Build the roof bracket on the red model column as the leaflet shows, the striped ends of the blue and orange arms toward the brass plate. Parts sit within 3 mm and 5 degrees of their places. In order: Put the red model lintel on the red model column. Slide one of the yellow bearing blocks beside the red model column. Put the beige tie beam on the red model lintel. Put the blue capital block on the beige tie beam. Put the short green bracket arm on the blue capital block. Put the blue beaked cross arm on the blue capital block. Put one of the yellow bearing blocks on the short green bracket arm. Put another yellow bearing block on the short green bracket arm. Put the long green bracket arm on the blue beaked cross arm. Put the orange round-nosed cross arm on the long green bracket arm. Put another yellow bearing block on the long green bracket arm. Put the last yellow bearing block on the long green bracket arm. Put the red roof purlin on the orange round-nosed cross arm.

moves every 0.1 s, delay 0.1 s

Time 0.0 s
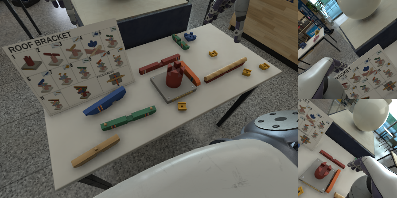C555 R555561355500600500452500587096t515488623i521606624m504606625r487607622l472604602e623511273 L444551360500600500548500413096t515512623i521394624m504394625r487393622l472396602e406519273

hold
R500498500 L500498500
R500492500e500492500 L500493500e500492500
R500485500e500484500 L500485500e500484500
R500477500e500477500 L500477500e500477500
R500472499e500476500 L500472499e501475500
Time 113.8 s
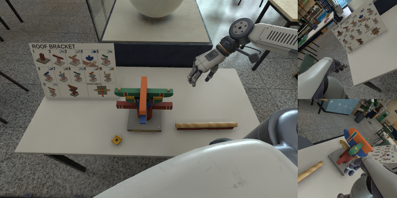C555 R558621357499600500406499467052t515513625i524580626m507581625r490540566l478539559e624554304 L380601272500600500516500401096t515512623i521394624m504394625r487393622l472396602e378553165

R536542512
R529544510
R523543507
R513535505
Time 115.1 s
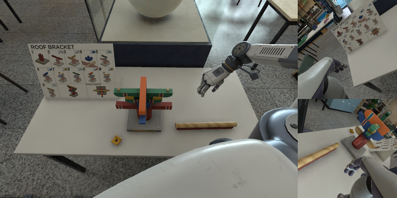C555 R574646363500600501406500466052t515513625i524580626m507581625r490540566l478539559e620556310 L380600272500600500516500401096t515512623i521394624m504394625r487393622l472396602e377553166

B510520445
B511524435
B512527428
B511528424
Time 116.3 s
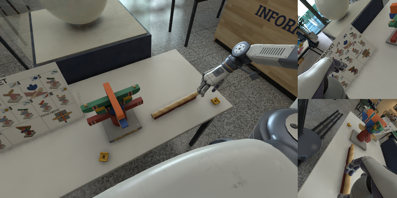C555 R574646363500600501406500466052t515513625i524580626m507581625r490540566l478539559e621556310 L380601272500600500516500401096t515512623i521394624m504394625r487393622l472396602e378553166

hold
hold
hold
hold
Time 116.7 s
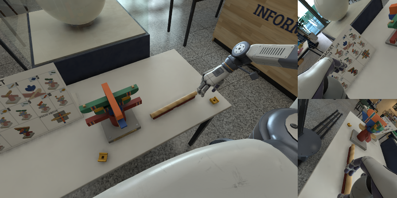C555 R574646363500600501406500466052t515513625i524580626m507581625r490540566l478539559e620556310 L380600272500600500516500401096t515512623i521394624m504394625r487393622l472396602e377553165

hold
hold
hold
hold
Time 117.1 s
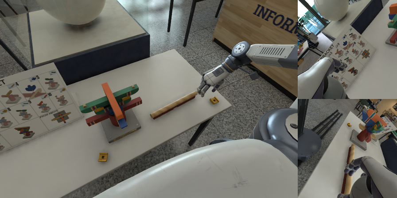C555 R574646363500600501406500466052t515513625i524580626m507581625r490540566l478539559e620556310 L380600272500600500516500401096t515512623i521394624m504394625r487393622l472396602e378553166

R504503501
R510507503500499500500
R520513506500497500500
R528519509499496500500
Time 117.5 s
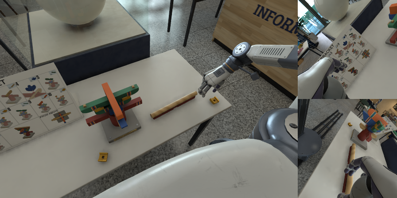C555 R576648364500600501406500465052t515513625i524580626m507581625r490540566l478539559e620557311 L380601272500600500516500401096t515512623i521394624m504394625r487393622l472396602e378553166

R534525510499495500500
R534529510499495500500
R529529508500496499500
R521526506500497499500
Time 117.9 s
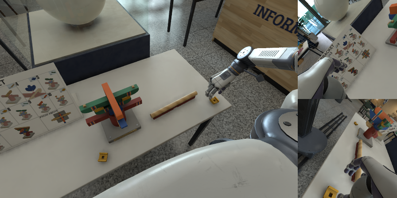C555 R589657368499600500409499459052t515513625i524580626m507581625r490540566l478539559e615560317 L380601272500600500516500401096t515512623i521394624m504394625r487393622l472396602e378553166

R512519504
R505513502
R501507500
hold
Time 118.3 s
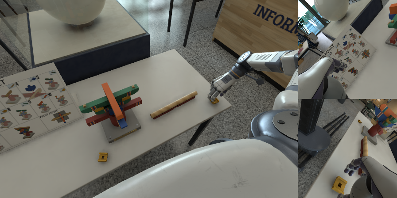C555 R593665369500600500410500457052t515513625i524580626m507581625r490540566l478539559e610566321 L380601272500600500516500401096t515512623i521394624m504394625r487393622l472396602e378553166

R500500500
hold
hold
R500503500
R500507500
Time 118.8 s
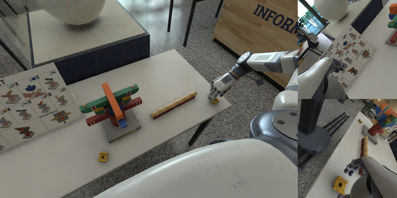C555 R593665369500600500410500457052t515513625i524580626m507581625r490540566l478539559e610566321 L380601272500600500516500401096t515512623i521394624m504394625r487393622l472396602e378553166

R500512500500499500500
R500515501
R500515500e494512502
R500511500e497511500
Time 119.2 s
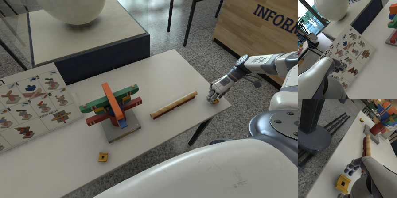C555 R593670369500600500410500457052t515513625i524580626m507581625r490540566l478539559e608569323 L380601272500600500516500401096t515512623i521394624m504394625r487393622l472396602e378553166

hold
hold
hold
Rt500507500i500494500m500494500
Rt500512500i500488500m500488500
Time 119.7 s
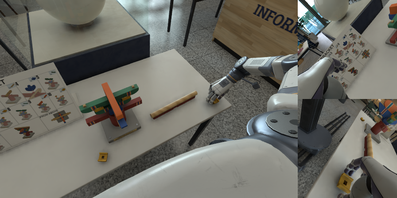C555 R593671369500600500410500457052t515513625i524580626m507581625r490540566l478539559e607571323 L380600272500600500516500401096t515512623i521394624m504394625r487393622l472396602e378553166

Rt500508500i500492500m500491500
Rt501505499i500498499m500498499r500500499
Rt501511498i499496499m499496499r500500497l501501498
Rt501517496i499492498m499493498
